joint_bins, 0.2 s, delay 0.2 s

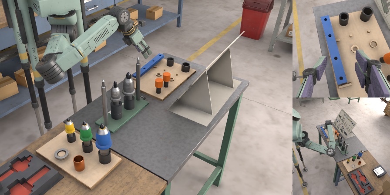R joints 38 88 -61 130 -74 82 3, 528 261 949, -2 53 -85, 100 5 0, 56. Torso joints 583. Base. Camera 1595 -533 1633, -64 49 -59, 60 80 2

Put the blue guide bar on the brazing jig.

121 122 120 126 126 127 112 118 128 128 128 128
